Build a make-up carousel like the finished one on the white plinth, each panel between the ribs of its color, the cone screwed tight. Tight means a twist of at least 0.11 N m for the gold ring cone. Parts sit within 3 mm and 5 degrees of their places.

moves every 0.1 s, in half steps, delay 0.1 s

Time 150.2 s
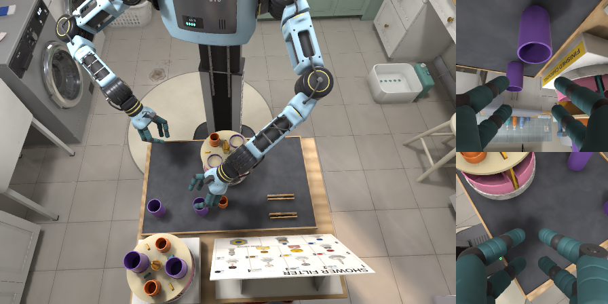C562 R438715383546585475452500412014t519485631i519515631m481515631r481485631e366662457 L476719327437574475538501408048t518532631i519468631m481469631r481531631e564658394

hold
hold
hold
L496520500498498502500t500504500i500497500m500496500r500504500
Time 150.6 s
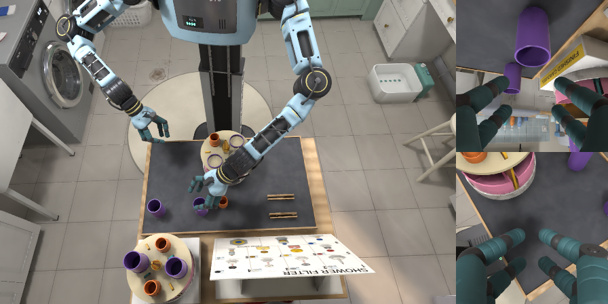C562 R438715383546585474452500412014t519485631i519515631m481515631r481485631e366662457 L476720327438573474539500408048t518532631i519468631m481469631r481531631e562659394

L492536497498494502500t500507500i500494500m500493500r500507500
L488552497t500506500
L488556495
L490552497
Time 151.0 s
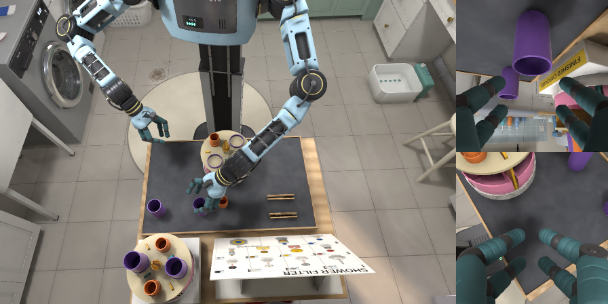C562 R438715383546585474452500412014t519485631i519515631m481515631r481485631e366662457 L475726326438573472541500409059t518538631i519463631m481463631r481537631e560661394

L490542497
L494526499
L498514500
hold
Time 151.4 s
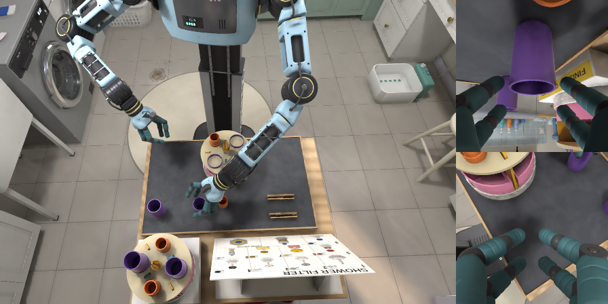C562 R438715383546585474452500412014t519485631i519515631m481515631r481485631e366662457 L473732325438573472541500409060t518538631i519462631m481462631r481538631e555665395

hold
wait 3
L502500502500502500500t500488500i500512500m500512500r500488500
hold
L502502502500504500500t500488500i500512500m500512500r500488500
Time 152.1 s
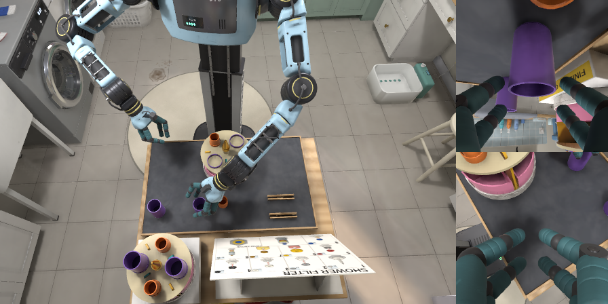C562 R438715383546585475452500412014t519485631i519515631m481515631r481485631e366662457 L473732325438573472541500409055t518535631i519464632m481464631r481536631e554665395

L502502502500504500500t500499499i500502499m500505500r500495499
L500502502500504500500t500494498i500511497m500506498r500493498
L500498502500504500500t500489497i500520495m500512496r500487496
L500478502t500485496i500524493m500517494r500483494
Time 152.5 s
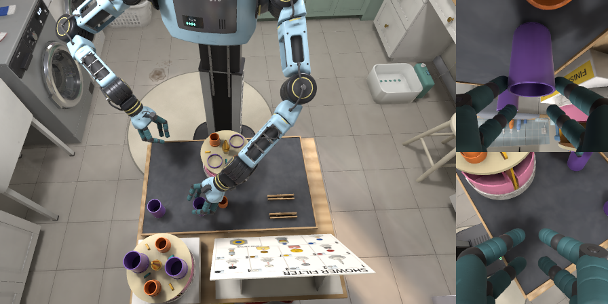C562 R438715383546585474452500412014t519485631i519515631m481515631r481485631e366662457 L473732325437573473539500408045t518530631i519469631m481475631r481525631e554665395

L502454502m500513496
L504422504t500483496i500525493m500509497r500491497
L505400508m500504499e548446484
L508388521r500498500e557438487
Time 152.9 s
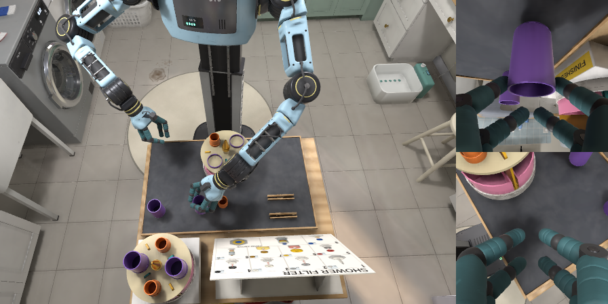C562 R438716383546585475452500412014t519485631i519515631m481515631r481485631e366662457 L473726325437573474538500408043t518529630i519470631m481490626r481509625e557663394

L515388539
L521396562
L529410585
L535430603
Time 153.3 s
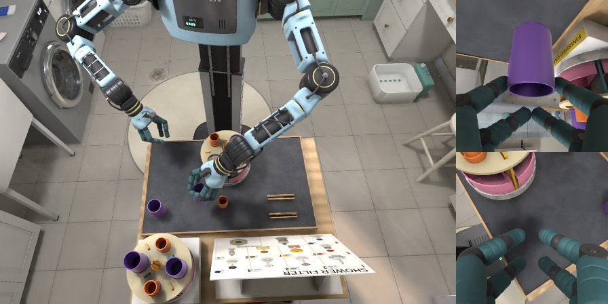C562 R438716383546585475452500412014t519485631i519515631m481515631r481485631e366662457 L475707331437573473539500408042t518528631i519470631m481492625r481507625e568653393

L540452616
L540472620502500500500
L538488618
L530508595
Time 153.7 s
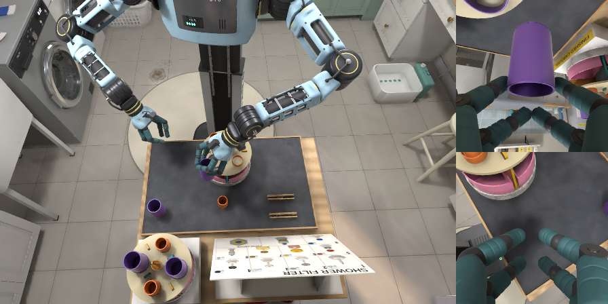C562 R438715383546585475452500412014t519485631i519515631m481515631r481485631e366662457 L481697348437573473539499408042t518528631i519470631m481492625r481507625e583648400

L520524568
L511524539
hold
hold
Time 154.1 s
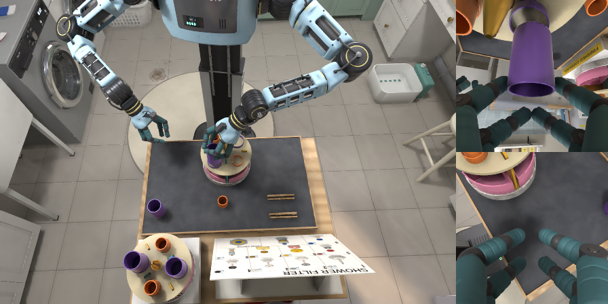C562 R439715383546585475452500412014t519485631i519515631m481515631r481485631e366662457 L485699361437573473539500408042t518528631i519470631m481492625r481507625e589648406

hold
hold
L502502502
L500506502
L500512500e497492494
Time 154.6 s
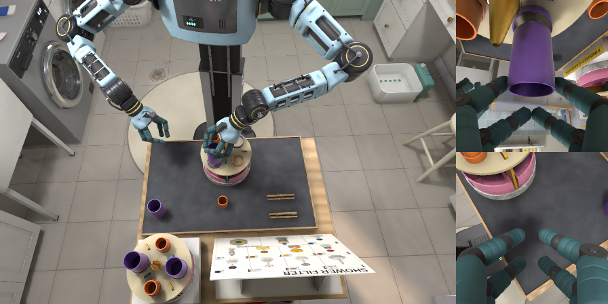C562 R438715383546585474452500412014t519485631i519515631m481515631r481485631e366662457 L486700362437573474539500408042t518528631i519470631m481492625r481507625e590649406

L500516500502500500500e497494494
L500516500
L500516502
L500514502
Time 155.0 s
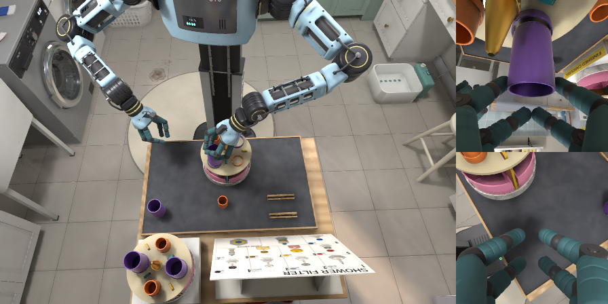C562 R438716383546585475452500412014t519485631i519515631m481515631r481485631e366662457 L485702362437573474539501408042t518528631i519470631m481492625r481507625e589648406

L500514502
L502514502
L502516502
L502516500
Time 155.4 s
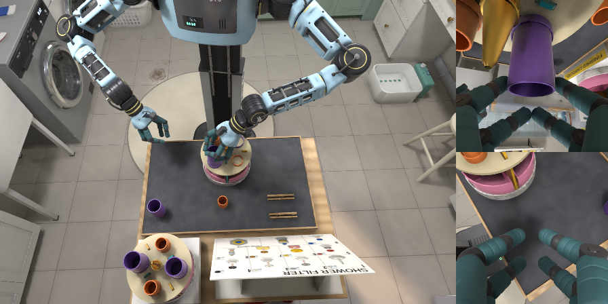C562 R438715383546585474452500412014t519485631i519515631m481515631r481485631e366662457 L485704362437573474539501408042t518528631i519470631m481492625r481507625e589649406

L502512500
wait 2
L502504502t500490498i500517496
Lt500498500i500504500
Lt500501500i500498500m500498500r500502500
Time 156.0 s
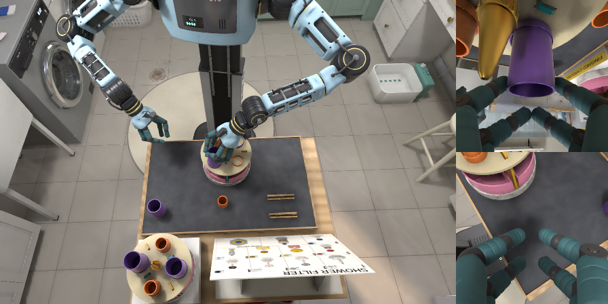C562 R438715383546585474452500412014t519485631i519515631m481515631r481485631e366662457 L486706362437573474539501408044t518529631i519468632m481492625r481507625e589650406

Lt500503500i500497500m500496501r500504501
Lt500506500i500494500m500490502r500510502
Lt500513500i500489499m500477504r500524504
Lt500508500i500492499m500477504r500524504
Lt501502500i500499500m500482503r500519503
